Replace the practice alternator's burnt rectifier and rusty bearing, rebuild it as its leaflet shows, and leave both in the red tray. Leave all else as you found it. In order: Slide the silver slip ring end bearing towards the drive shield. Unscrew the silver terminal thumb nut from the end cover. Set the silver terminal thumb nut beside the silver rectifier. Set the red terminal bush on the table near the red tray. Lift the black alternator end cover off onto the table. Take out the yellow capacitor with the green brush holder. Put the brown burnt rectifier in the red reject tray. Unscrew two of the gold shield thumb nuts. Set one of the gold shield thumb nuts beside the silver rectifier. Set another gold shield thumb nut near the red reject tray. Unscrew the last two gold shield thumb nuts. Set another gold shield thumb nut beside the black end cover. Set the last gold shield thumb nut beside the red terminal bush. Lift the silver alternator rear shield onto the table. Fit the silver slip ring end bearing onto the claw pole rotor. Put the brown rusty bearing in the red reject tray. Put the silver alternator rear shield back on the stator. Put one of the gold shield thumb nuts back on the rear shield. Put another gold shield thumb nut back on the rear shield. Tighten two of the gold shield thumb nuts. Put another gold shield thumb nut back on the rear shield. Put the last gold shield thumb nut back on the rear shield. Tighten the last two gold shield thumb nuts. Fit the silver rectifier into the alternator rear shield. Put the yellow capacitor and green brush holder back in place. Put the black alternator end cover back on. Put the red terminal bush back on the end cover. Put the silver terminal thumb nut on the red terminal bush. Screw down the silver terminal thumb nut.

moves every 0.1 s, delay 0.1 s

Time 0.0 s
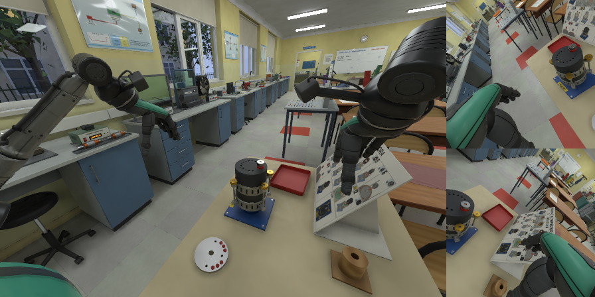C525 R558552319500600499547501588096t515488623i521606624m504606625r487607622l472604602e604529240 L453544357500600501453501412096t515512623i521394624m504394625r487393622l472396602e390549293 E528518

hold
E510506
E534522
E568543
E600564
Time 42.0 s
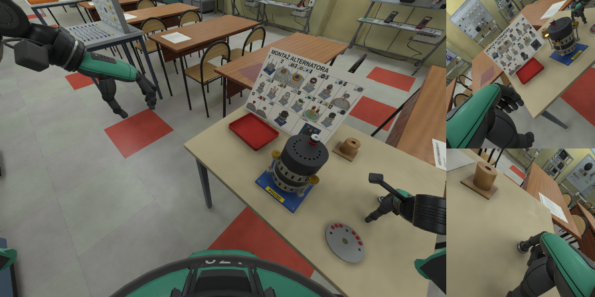C551 R625634292501600501582499557068t515488623i515598626m506543575r490540566l479539560e627523225 L445564333500600500417500444052t515486624i521420625m504420625r488419622l473418609e384560262 E500548

hold
hold
hold
Ri500495501
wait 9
Ri501495501
hold
hold
Ri500494501
hold
hold
hold
R498501499i501494501
R498492499
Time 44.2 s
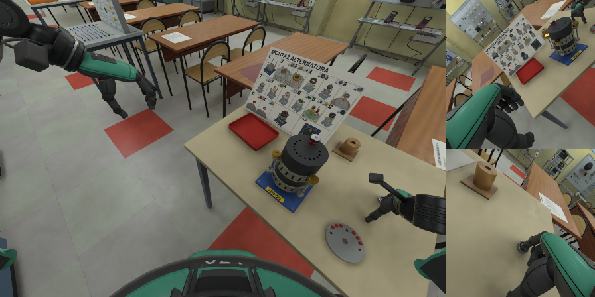C551 R625634291501600500582499557067t515488623i515597626m506543575r490540566l479539560e627523225 L445564333500600500417500444052t515486624i521420625m504420625r488419622l473418609e384560262 E500548

R499481500
R501474501500499500500i500500501
R501471502500498500500i499510498
R503466505500493500500i499512497
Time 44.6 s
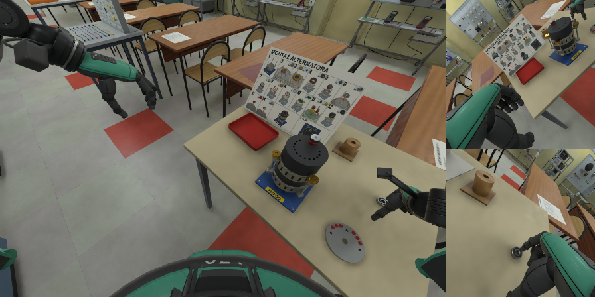C551 R625626291500600500582500558065t515488623i516593627m506543575r490540566l479539560e626518222 L445564333500600500417500444052t515486624i521420625m504420625r488419622l473418609e384560262 E500548

R506461509500488500500i499511497
R508455511500485500500
R508450512500484501500
R508449512500484501500
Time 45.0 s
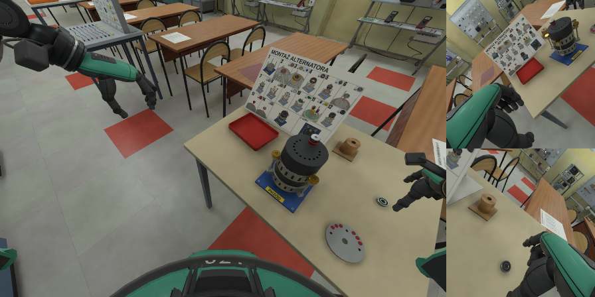C551 R627608295500600500570500571072t515488623i515606624m506543575r490540566l479539560e621505215 L445564333500600500417500444052t515486624i521420625m504420625r488419622l473418609e384560262 E500548

R508450512500485500500
R507456511500486500500e475462503
R506465509500489500500e480473503
R503480506500494500500e489487501
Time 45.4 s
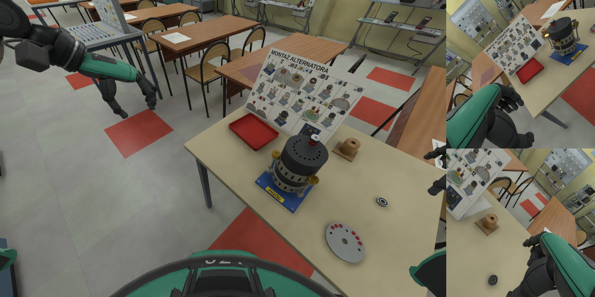C551 R631589301500600500553500585072t515488623i515606624m506543575r490540566l479539560e610488214 L445565333500600500417500444052t515486624i521420625m504420625r488419622l473418609e384561262 E500548

hold
hold
R501500499
hold
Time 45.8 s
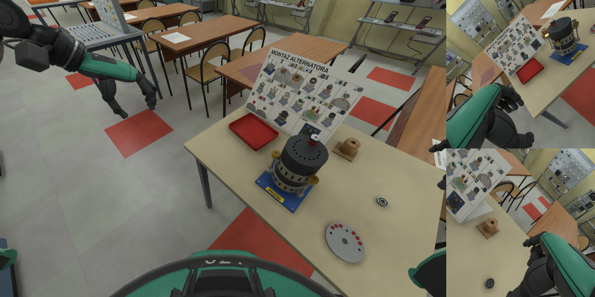C551 R631585302500600500550500587072t515488623i515606624m506543575r490540566l479539560e607485214 L445564333500600500417500444052t515486624i521420625m504420625r488419622l473418609e384560262 E500548

hold
hold
R500500501
R499500502500499500500 B500500498
R499500503 B500501497
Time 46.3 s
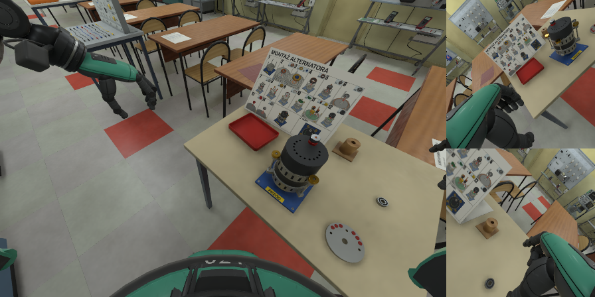C551 R631585302500600500550500587072t515488623i515606624m506543575r490540566l479539560e607485214 L445564333500600500417500444052t515486624i521420625m504420625r488419622l473418609e384560262 E500548

R499500503 B500501496
R498500504500499500500 B501501495
R498499506 B501502493
R498500507500498500500 B500502492
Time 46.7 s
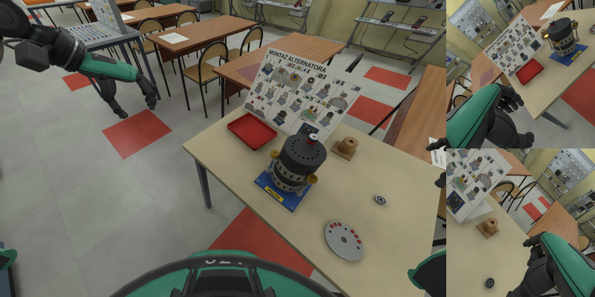C551 R630585303500600500549500587072t515488623i515606624m506543575r490540566l479539560e608485216 L445564333500600500417500444052t515486624i521420625m504420625r488419622l473418609e384560262 E500548

R497500507500498500500 B500502491
R496499508501498500500 B501503490
R496499509500498500500 B501503489
R495500511500498500500 B501503488
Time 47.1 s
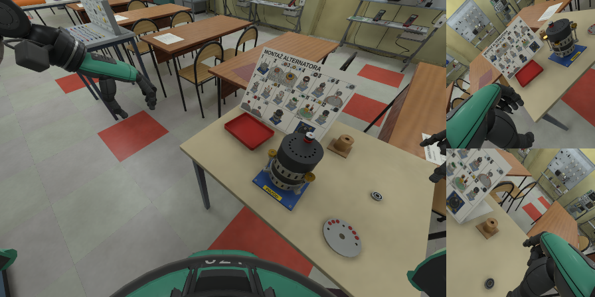C551 R629585307500600500546500589072t515488623i515606624m506543575r490540566l479539560e609486218 L445564333500600500417500444052t515486624i521420625m504420625r488419622l473418609e384560262 E500548

R496500512500497500500 B501503487
R496500512500497500500 B501503486
R494499512500497500500 B501504485
R494499512500497500500 B501504484
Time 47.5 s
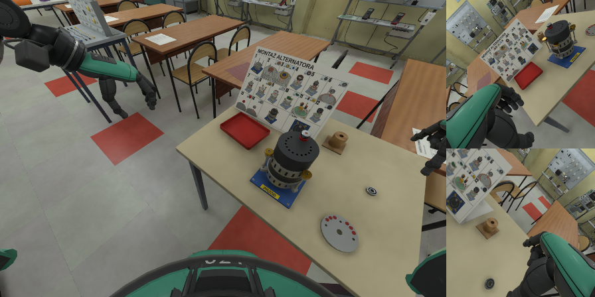C551 R627586312500600500543500590072t515488623i515606624m506543575r490540566l479539560e611487221 L445564333500600500417500444052t515486624i521420625m504420625r488419622l473418609e384560261 E500548

R493499513500497500500 B501504483
R492500515501496500500 B501504482
R493500516501496500500 B501505481
R492500516500496500500 B501505481
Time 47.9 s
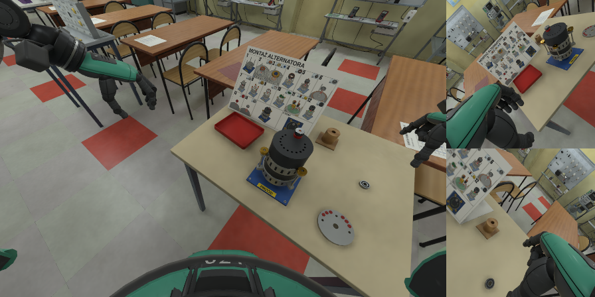C551 R624586318500600500538500593072t515488623i515606624m506543575r490540566l479539560e614490224 L445564333500600500417500444052t515486624i521420625m504420625r488419622l473418609e384560261 E500548

R491499516500496500500 B501505480
R490499516500496500500 B502505479
R490499516500496500500e504506512 B502506478
R490500517500496500500 B501506478
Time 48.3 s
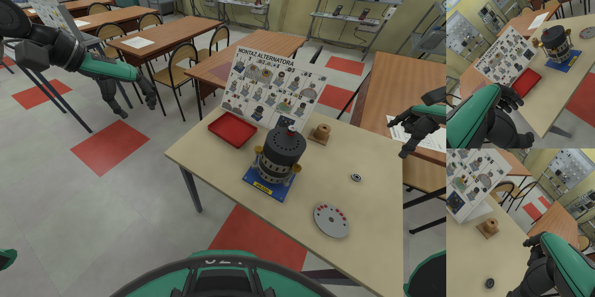C551 R620585325500600500532500595072t515488623i515606624m506543575r490540566l479539560e616493229 L445564333500600500417500444052t515486624i521420625m504420625r488419622l473418609e384560261 E500548

R489500517501495500500 B501505477
R488499517501495500500 B502505477
R489500518500495500500 B502506476
R488500518500495500500 B501506476
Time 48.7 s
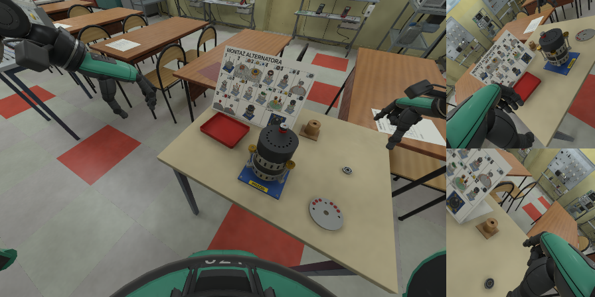C551 R615585333500600500525500597072t515488623i515606624m506543575r490540566l479539560e618497234 L445564333500600500417500444052t515486624i521420625m504420625r488419622l473418609e384560261 E500548

R487499518500495500500 B501506476
R486499517501495500500 B502506476
R486500517501495500500 B502506475
R486500517500495500500 B502506475
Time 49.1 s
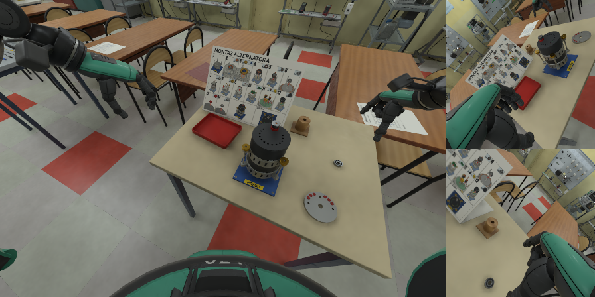C551 R610585340500600500518500598072t515488623i515606624m506543575r490540566l479539560e621502240 L445564333500600500417500444052t515486624i521420625m504420625r488419622l473418609e384560261 E500548

R486499517500496500500 B502506475
R485499517501496500500 B502506475
R484499516501495500500 B501507475
R484499516500495500500 B501507475
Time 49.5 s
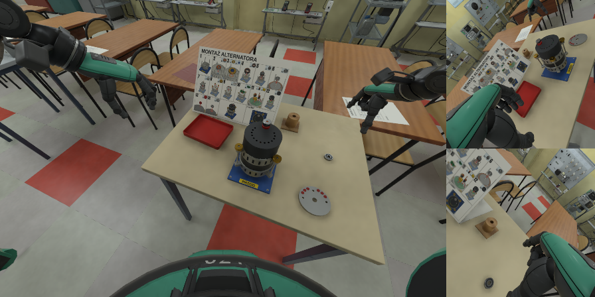C551 R603586348501600500511500599072t515488623i515606624m506543575r490540566l479539560e620504247 L445564333500600500417500444052t515486624i521420625m504420625r488419622l473418609e384560261 E500548

R484499515500495501500 B502506475
R484499515501495501500 B502506475
R485501516501495500500 B502506476
R484500515500495500500 B502506476
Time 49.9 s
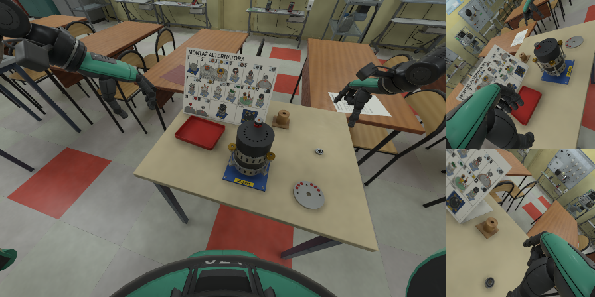C551 R596585354500600500503500600072t515488623i515606624m506543575r490540566l479539560e617503255 L445564333500600500417500444052t515486624i521420625m504420625r488419622l473418609e384560261 E500548

R483499513500495500500 B501506476
R484499513501495500500 B501506477
R484499512501496500500 B502505478
R485500512500496501500 B502505478
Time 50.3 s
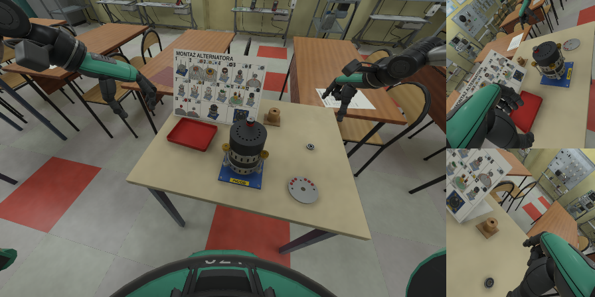C551 R589585360500600500496500600072t515488623i515606624m506543575r490540566l479539560e614503262 L445564333500600500417500444052t515486624i521420625m504420625r488419622l473418609e384560261 E500548

R485500512500496500500 B501505478
R485500511500496500500 B501505479
R485499510501496500500 B501505480
R485499509501496500500 B501505481
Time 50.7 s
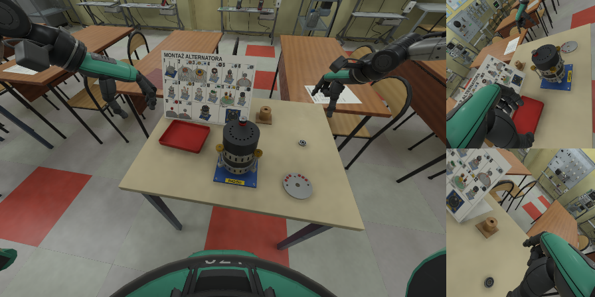C551 R583586365500600500490500599072t515488623i515606624m506543575r490540566l479539560e610503268 L445564333500600500417500444052t515486624i521420625m504420625r488419622l473418609e384560261 E500548

R486499509500496500500 B501505481
R487500509500496500500 B502505482
R487500508500497501500 B502504483
R488500507500497500500 B501504484
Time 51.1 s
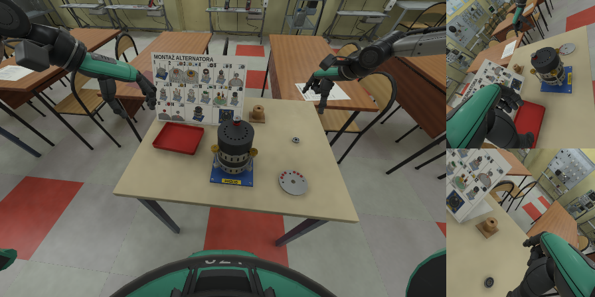C551 R577586369500600500484500599072t515488623i515606624m506543575r490540566l479539560e607503272 L445564333500600500417500444052t515486624i521420625m504420625r488419622l473418609e384560262 E500548

R489499506500497500500 B501504485
R489499505501497500500 B501503486
R489499505501498500500 B501503487
R491500505500498500500 B500503488
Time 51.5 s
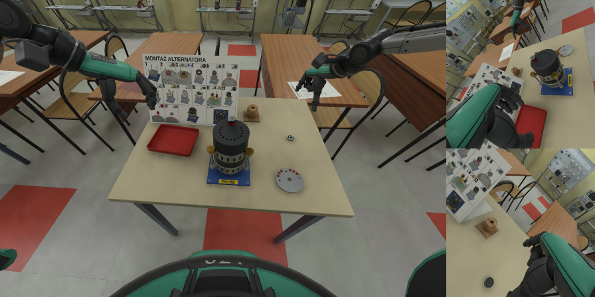C551 R572586372500600500480500598072t515488623i515606624m506543575r490540566l479539560e605504275 L445564333500600500417500444052t515486624i521420625m504420625r488419622l473418609e384560262 E500548

R492499505500498500500 B500503489
R492500504500498500500 B501502490
R493500503500498501500 B501502491
R494500504 B500502493
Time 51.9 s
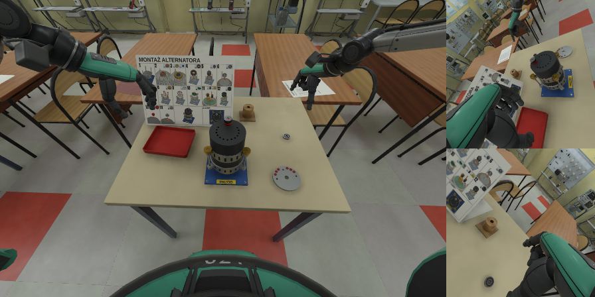C551 R568585374500600500477500597072t515488623i515606624m506543575r490540566l479539560e603505278 L445564333500600500417500444052t515486624i521420625m504420625r488419622l473418609e384560262 E500548

R496500503500499500500 B500502494
R496499501 B501501495
R497499501500499500500 B501501496
R498500501 B500501497
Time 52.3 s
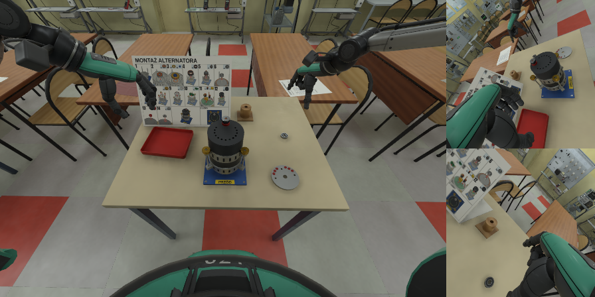C551 R566585375500600500475500597072t515488623i515606624m506543575r490540566l479539560e602505279 L445564333500600500417500444052t515486624i521420625m504420625r488419622l473418609e384560262 E500548

hold
R499499499
hold
hold
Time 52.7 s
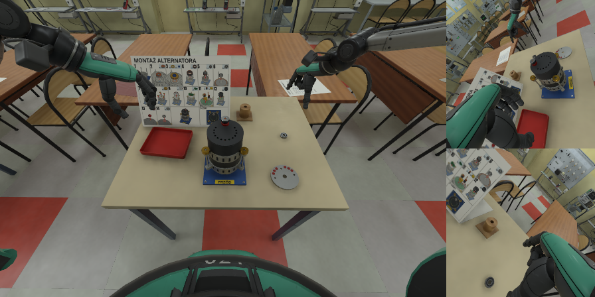C551 R565585375500600500475500597072t515488623i515606624m506543575r490540566l479539560e601506279 L445564333500600500417500444052t515486624i521420625m504420625r488419622l473418609e384560262 E500548

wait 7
Lt500504501i499495501m500507497r500503499
Lt499513501i497486501m500525485r500518492l501510500
Lt500520500i496479499m501534465r501534475l505533489
Lt500521498i495481497m502527458r502536453l506543467
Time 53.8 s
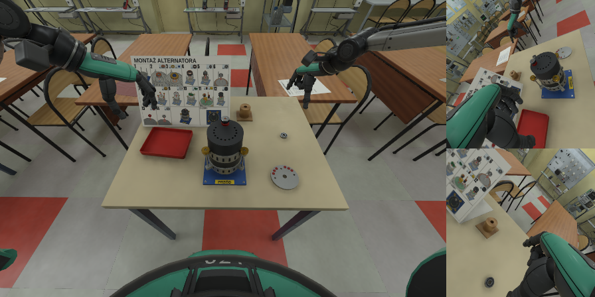C551 R565585375500600500475500597072t515488623i515606624m506543575r490540566l479539560e601505279 L445564333500600500417500444056t515494625i519410626m504437616r487431617l473423609e384560262 E500548

Li497488498m502512467r503521457l504530456
Lm501501485r502505474l502510465
Lm500500493r500501493l501500482
Lr500500495l501499493
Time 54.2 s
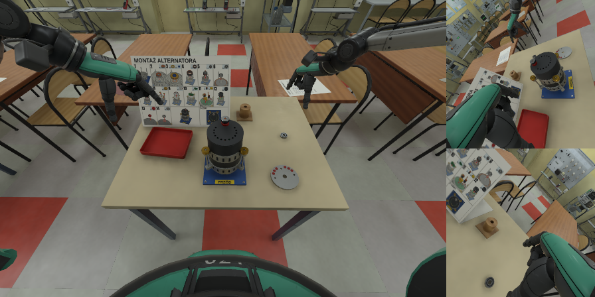C551 R565585375500600500475500597072t515488623i515606624m506543575r490540566l479539560e601505279 L445564333500600500417500444072t515512623i515394624m506456577r490459570l478461564e384560262 E500548

Lm500501498
Lr500500498
Lr500500499
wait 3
R498499499t500503501i500499500
R489497494500497500500t500510502i500494502
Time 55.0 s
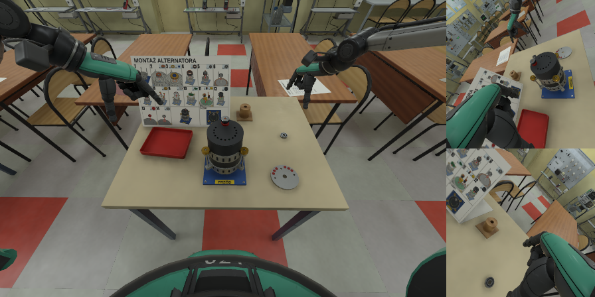C551 R565585375500600500475500597072t515488623i515606624m506543575r490540566l479539560e601505279 L445564333500600500417500444072t515512623i515394624m506456574r490460566l479460560e384560262 E500548

R477494488500493500500t500516501i500489501
R466492482500491500500i500485501
R460490479500489500500t500509499i500488500
R457490478500488500500t500509500i500489500
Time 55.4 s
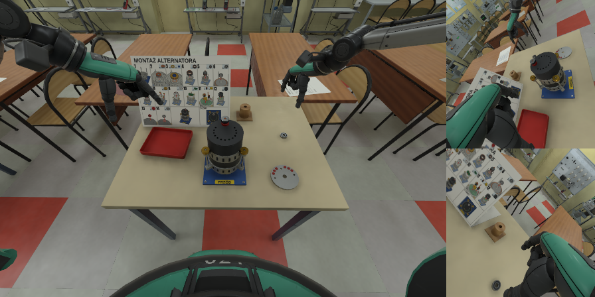C551 R556583371500600500467500594051t515502625i515594626m506543575r490540566l479539560e601503278 L445564333500600500417500444072t515512623i515394624m506456574r490460566l479460560e384560262 E500548

R456490477500488500500t500513500i500488500e496495500
R456490477500488500500t500514500i500488500e498499501
R457491477499488500500t500511500i500488500
R458492478499488500500t500504500i500494500m500500499r500500499
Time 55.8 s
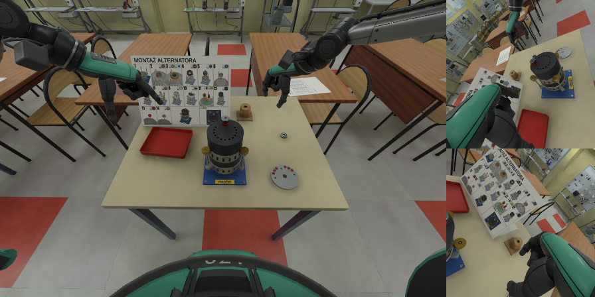C551 R538579361500600500450500587031t515515624i515579625m506543575r490540566l479539560e599500278 L445564333500600500417500444072t515512623i515394624m506456574r490460566l479460560e384560262 E500548

R459494479500488500500t502523494i503475493m500500497r500500497l500501498e493500506
R461497480500490500500t500501500i500498500m500501500r500499500l500501500e494504508
R463499480499491501500t501510498i501489498m500501500r499500500
R464499481500490501500t499490502i498511503m500500502r500500501l500500501
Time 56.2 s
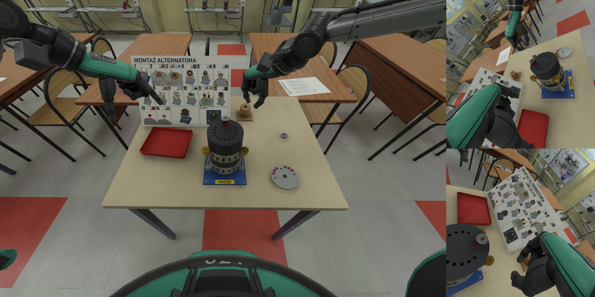C551 R520576352501600500437500577005t516532622i517560622m506543573r490540565l479540558e595500281 L445564333500600500417500444072t515512623i515394624m506456574r490460566l479460560e384560262 E500548

R464500481500490500500
R467501483500491500500e488503510
R473500486500493501500e495512510
R485500492500496501500e499511507
